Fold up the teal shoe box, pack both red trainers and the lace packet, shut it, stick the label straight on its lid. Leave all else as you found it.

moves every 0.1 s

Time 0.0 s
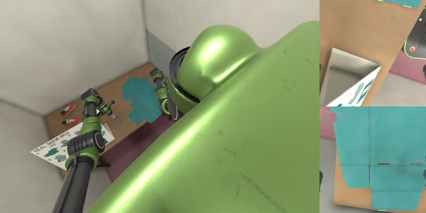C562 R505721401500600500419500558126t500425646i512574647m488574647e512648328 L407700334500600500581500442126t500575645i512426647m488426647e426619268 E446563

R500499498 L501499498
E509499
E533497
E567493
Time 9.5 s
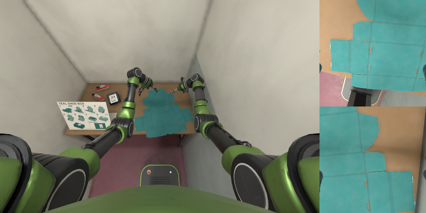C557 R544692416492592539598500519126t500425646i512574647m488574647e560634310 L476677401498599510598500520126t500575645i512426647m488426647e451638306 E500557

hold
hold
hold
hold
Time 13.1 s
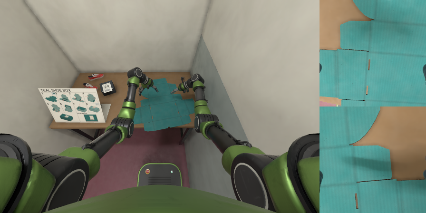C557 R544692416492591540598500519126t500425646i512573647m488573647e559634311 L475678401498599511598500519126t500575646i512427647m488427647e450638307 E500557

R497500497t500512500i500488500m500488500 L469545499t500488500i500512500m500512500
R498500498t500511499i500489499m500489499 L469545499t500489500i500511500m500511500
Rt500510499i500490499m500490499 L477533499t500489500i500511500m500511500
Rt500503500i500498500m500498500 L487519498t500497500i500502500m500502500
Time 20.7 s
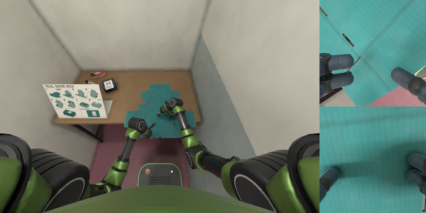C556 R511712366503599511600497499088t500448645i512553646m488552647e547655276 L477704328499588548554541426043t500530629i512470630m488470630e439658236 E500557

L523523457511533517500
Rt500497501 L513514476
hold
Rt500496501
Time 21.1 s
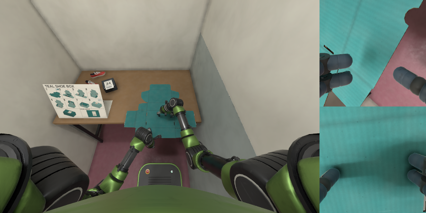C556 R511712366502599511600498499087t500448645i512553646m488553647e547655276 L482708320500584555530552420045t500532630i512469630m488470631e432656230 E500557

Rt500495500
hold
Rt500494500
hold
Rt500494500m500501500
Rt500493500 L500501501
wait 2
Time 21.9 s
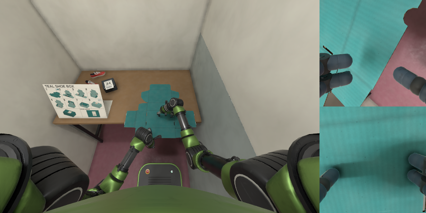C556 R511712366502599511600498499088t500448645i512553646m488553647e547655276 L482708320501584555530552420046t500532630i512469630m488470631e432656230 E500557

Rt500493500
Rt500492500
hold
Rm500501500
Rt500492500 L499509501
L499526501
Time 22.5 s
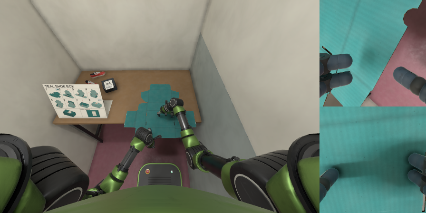C556 R511712366502599511600498499089t500447646i512553646m488553647e547655276 L482710320501584555530552420046t500532630i512469630m488469631e432656230 E500557

Rt500492500 L499534508
Rt500491500 L499528519
L499514527
L499500530
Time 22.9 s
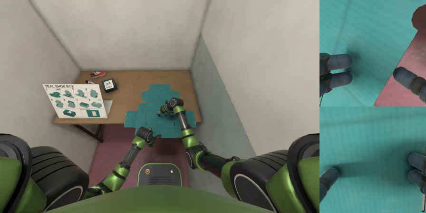C556 R511712366502599511600498499089t500447646i512553646m488553647e547655276 L482718325501584555530552420046t500532630i512469630m488469631e434657233 E500557

L499489524
Rt500491499 L499478517
L499469512
Rt500501500i500498500m500498500 L499463512500499499500t500498500
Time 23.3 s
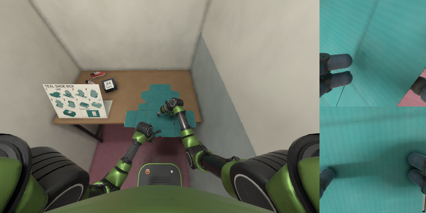C556 R511712366502599511600498499097t500440645i512553646m488554646e547655276 L482711330501584555530552420048t500535630i512469630m488469631e437658237 E500557

Rt500510501i500494501m500494501 L499461517500497498500
Rt500517501i500490501m500489501 L498462523500494496500t500496499
Rt500519501i500489501m500487501 L498466530500492495500
Rt500516501i500494500m500489500 L497471535500490494500t500494498
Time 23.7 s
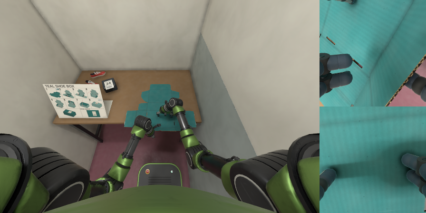C556 R510712366503599511600497499085t500445645i512543647m488550647e547655276 L482701337501584555537551422049t500535631i512469630m488469631e441659241 E500557

Rt500513501i500501500m500494500 L497478540500489493500
Rt500508501i500505500m500499500 L497486544500488492500t500493497
Rt500506501i500506500m500501501 L497495544500489492500
Rt500505501i500505499m500502500 L498504541500489493500t500494498
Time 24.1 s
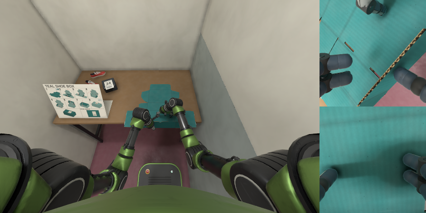C556 R510712366503599511600497499085t500445645i512547647m488547647e547655276 L481697350501584554549547427046t500532629i512469630m488469631e445659251 E500557

Rt500504501i500504499m500503500 L498512533500491495500
Rt500503501i500503500m500504500 L499518522t500496499
Ri500503500m500505500 L499521513500496498500t500497500
Rt500503501 L500522506
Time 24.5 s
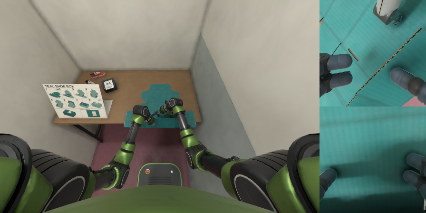C556 R510712366503599511600497499088t500444645i512551647m488548647e547655276 L480702357501584554556544430041t500527627i512469630m488469631e446659257 E500557

Rt500503501 L500519502t500500501
Lt500503502
Ri500501500 L498506498500498500500t500506504
Rm500503500 L497494494500496498500t500509506
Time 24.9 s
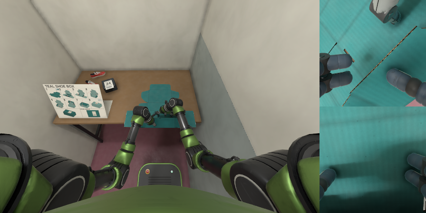C556 R510712366503599511600497498090t500443645i512552647m488549647e547655276 L480704357502584554557544431037t500524625i512469630m488469631e446659257 E500557

R502509498499499497500 L496484488500493496500t500511507
Rt500503501 L496476481501490494500t500511506
L496473473501487492500t500508503
L497472464500484490500
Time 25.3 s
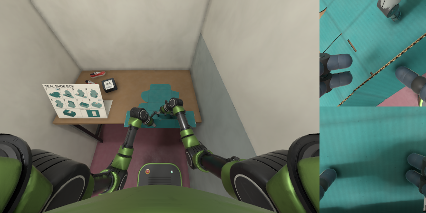C556 R511712365503599511600498499090t500444645i512552647m488550646e547655276 L479697351501584555567540437049t500536632i512469630m488469631e444659251 E500557

L495472461499480489500
L493471463498476488500
L489475470496469486500t500498499
L485484479494461482500t500497498
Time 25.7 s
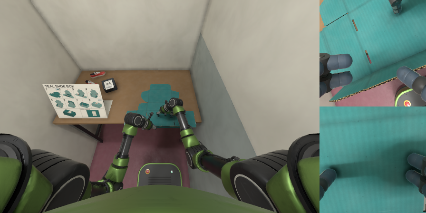C556 R511712366503599511600498499090t500444645i512552647m488550646e547655276 L476689340498585552586528457049t500536631i512469630m488469631e441659239 E500557

L481493486493454479500t500496498
L479499490492449478500
L479501492492447477500t500498499
L479501493492447477500
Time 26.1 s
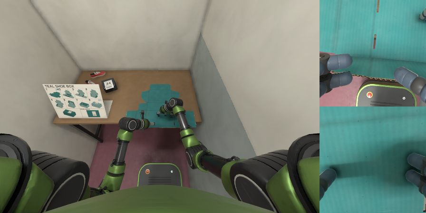C556 R511712366503599511600498499090t500444645i512552647m488550646e547655276 L470688337493590542600504507046t500533630i512469630m488469631e440657231 E500557

L479502493492447476500
L478502493492447477500
L478502493492447477500
L478502492492447477500
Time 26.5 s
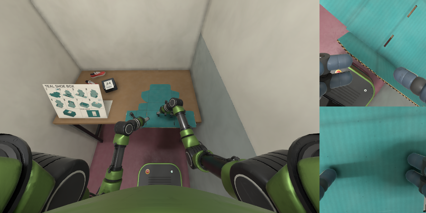C556 R511712366503599511600498499090t500444645i512552647m488550646e547655276 L463689334496595530578485560046t500532629i512469630m488469631e440656224 E500557

L482501494493455480500
L489500496496470487500
hold
L499500499
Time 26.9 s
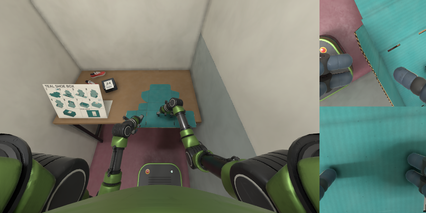C556 R511712366503599511600498499090t500444645i512552647m488550646e547655276 L460689333501597525553479582046t500532629i512469630m488469631e441655221 E500557

hold
hold
hold
L500514501
L499528503
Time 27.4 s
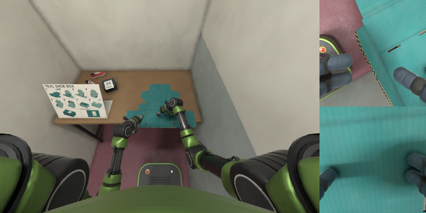C556 R511712366503599511600498499090t500444645i512552647m488550646e547655276 L459690333501597525551479583046t500532629i512469630m488469631e440655220 E500557

L499540504
L499543505
L499538510499502500500
L499530517498505501500
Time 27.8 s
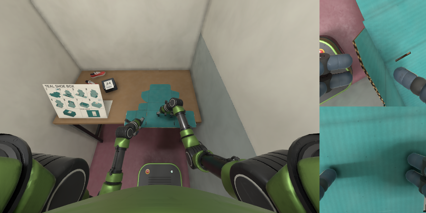C556 R511712366503599511600497499090t500444645i512552647m488550646e547655276 L459703335501597524552479583046t500532629i512469630m488469631e441655221 E500557

L499515527497509502500
L502501535496514503500
L509492538495521504500
L518488537494528505500
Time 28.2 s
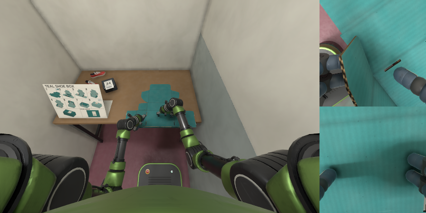C556 R511712366503599511600498499090t500444645i512552647m488550646e547655276 L460704345501598520565485574046t500532629i512468631m488469631e443658233 E500557

L528488530492535506500
L536489522491540506500
L541491511491542505500
L544493502491542504500i500502499
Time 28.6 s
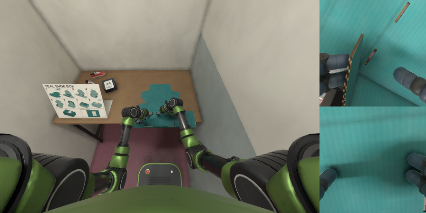C556 R511712365503599511600498499090t500444645i512552647m488550646e547655276 L471702351501599510590495543047t500532629i512468631m488467631e444659251 E500557

L544496492491540503500i500501500
L542499485492537502500m500502499
L539503479493529501500
L535506477495521500500m500503498
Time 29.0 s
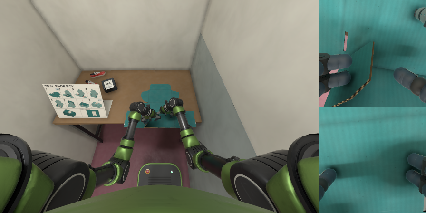C556 R511712365503599511600498499090t500444645i512552647m488550646e547655276 L483701347500600502600500506047t500532629i512469631m488468631e446658261 E500557

L528507478
L520507481m500503499
L512505487
L506501494
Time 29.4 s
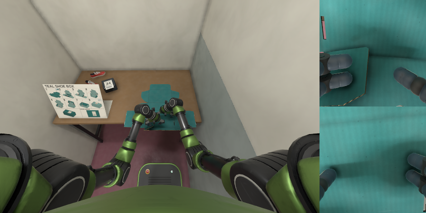C556 R511712365503599511600498499090t500444645i512552647m488550646e547655276 L489703341500600500600500499046t500532629i512469631m488469630e447658259 E500557

L501490506
L496478516
L485465522502500500500
L472458523503500500500
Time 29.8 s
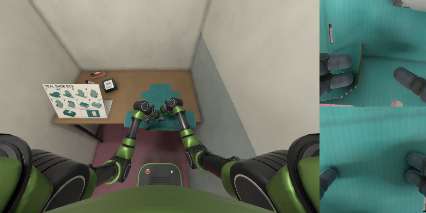C556 R510712365503599511600498499090t500444645i512552647m488550646e547655276 L488697345501600501600499499045t500532629i512469631m488470630e448658263 E500557

L461462530504500499500m500500501
L453472539504500498500m500499501
L450485550504500497500
L450496557504500497500
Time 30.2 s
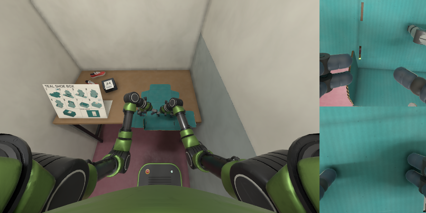C556 R511712366503599511600498499090t500444645i512552647m488550646e547655276 L474688358503600505600497499046t500532629i512469631m488470631e446656271 E500557

L453507560504500496500
L458517560504500496500
L463527557503501495500
L468535555503501495500
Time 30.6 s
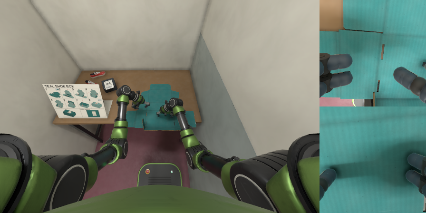C556 R511712365503599511600498499090t500444645i512552647m488550646e547655275 L461694376508599508600492498046t500532629i512469631m488470631e443652285 E500557

L471540553502501494500
L475540549502500494500
L482529535
L490517519
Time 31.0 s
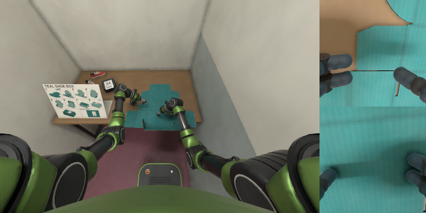C556 R511712365503599511600498499090t500444645i512552647m488551646e548655275 L454705390515598509599486498046t500532629i512469631m488470631e438644299 E500557

hold
hold
L500500500
hold
L500502500
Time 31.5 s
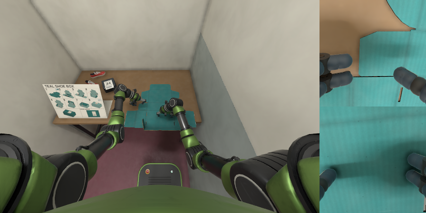C556 R511712365503599511600498499090t500444645i512552647m488551646e547655275 L453706391515598510599486498046t500532629i512469631m488470631e438643301 E500557

L500511500500500499500
L500521501500500498500
L500528501
L501527500
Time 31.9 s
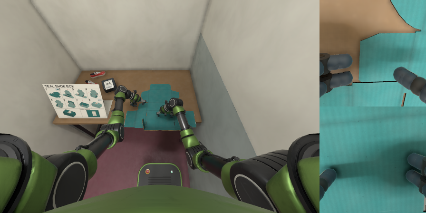C556 R511712365503599511600498499090t500444645i512552647m488551646e547655275 L453711392516598510599484498046t500532629i512469631m488470631e437642302 E500557

L501519499
L501510499
L505504500
L509501500
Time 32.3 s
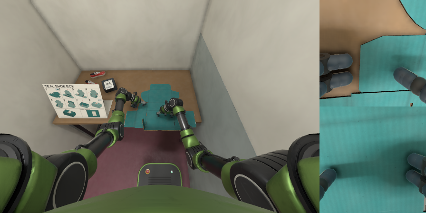C556 R511712365503599511600498499090t500444645i512552647m488551646e547655275 L454715392516598510599484498046t500532629i512469631m488470630e437641303 E500557

L513501500m500499500
L514500499
L511497499
L508492499
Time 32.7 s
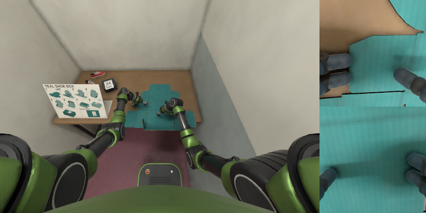C556 R511712365503599511600498499090t500444645i512552647m488551646e548655275 L457715392516598510599484498048t500532629i512467631m488467630e439641303 E500557

L506487499
L506480499502501500500m500503500
L508475499505501500500i500505498m500505500
L511470498509500500500
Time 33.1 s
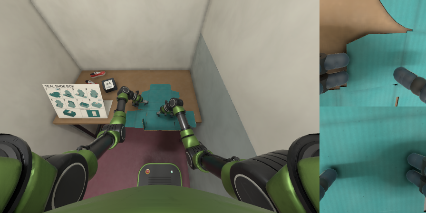C556 R511712365502599511600498499090t500445645i512552647m488551646e548655275 L458710391516598512599484497050t500532629i512465632m488465631e439643301 E500557

L517468498i500506497m500507499
L523467499i500501499
L530470499i500499501m500509498
L536475499501500499500m500510498
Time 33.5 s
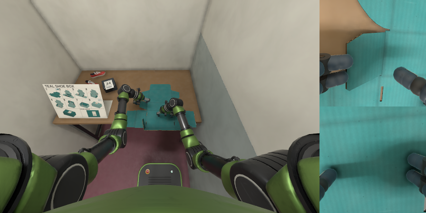C556 R511712365503599511600498499090t500445645i512552647m488551646e548655275 L463700392515597518599485496048t500532629i512470630m488465631e442646296 E500557

L542483499m500510498
L545492499m500509499
L546501498
L544509498m500502502
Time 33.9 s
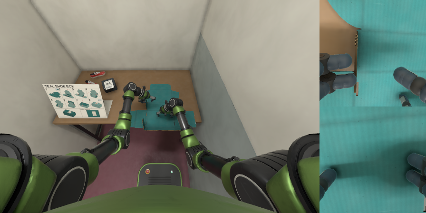C556 R511712365502599511600498499090t500444645i512552647m488551646e547655275 L476696392516597519599485496043t500532629i512469631m488476628e446646296 E500557

L541517498m500498503
L536524499m500496504
L529530499m500493504
L523531500m500494502
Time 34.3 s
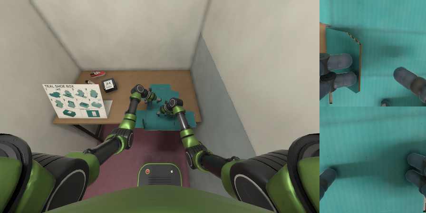C556 R511712365503599511600498499090t500444645i512552647m488550646e547655275 L487702391516597518599484497044t500532629i512469631m488473631e450646296 E500557

L516529499m500495501
L510526499m500496501
L505518499m500496500
hold
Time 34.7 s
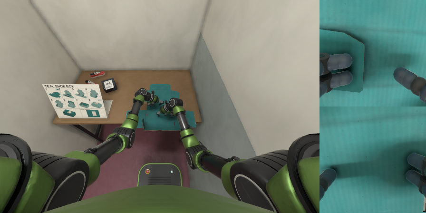C556 R511712365503599511600498499090t500444645i512552647m488550646e547655275 L491710391516597518599484496046t500532629i512469631m488469632e451645297 E500557

hold
hold
L500500500
Lm500499500
L500497499500500501500m500501500
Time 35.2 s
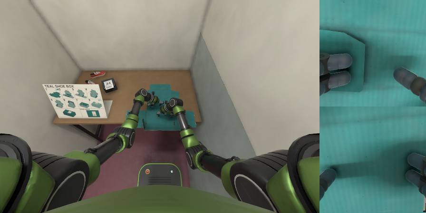C556 R511712365503599511600498499090t500444645i512552647m488550646e547655275 L492711391516597519599484496047t500532629i512469631m488467631e451645297 E500557

L501482496500500503500
L501465492499500505500
L497451481500500508500
L490446470501500509500m500501500
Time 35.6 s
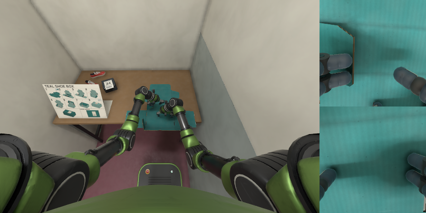C556 R511712365502599511600498499090t500444645i512552647m488551646e547655275 L491701388511598519599489496047t500532629i512469631m488468631e452647295 E500557

L481447460503502511500
L472451454505505511500
L459461452510511512500
L446472453514517512500
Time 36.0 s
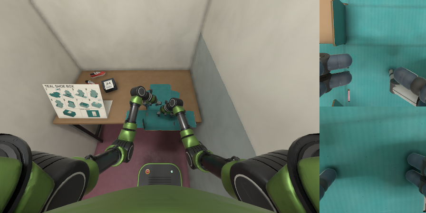C556 R510712365502599511600498499090t500444645i512552647m488550646e547655275 L482687375501597526599501490046t500532629i512469631m488469631e450653282 E500557

L437482454517522512500
L432488455519526512500
L431494455520529513500
L432501455520531516500
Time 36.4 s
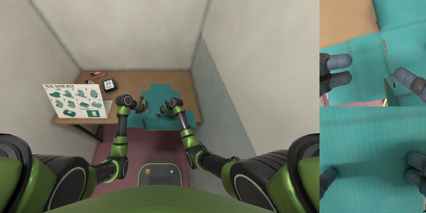C556 R511712365503599511600498499090t500444645i512552647m488551646e547655276 L461683362499589545592518466046t500532629i512469631m488469631e444658264 E500557

L437514456521534521500
L444527458521537527500
L451538460521538531500
L457545462521539534500
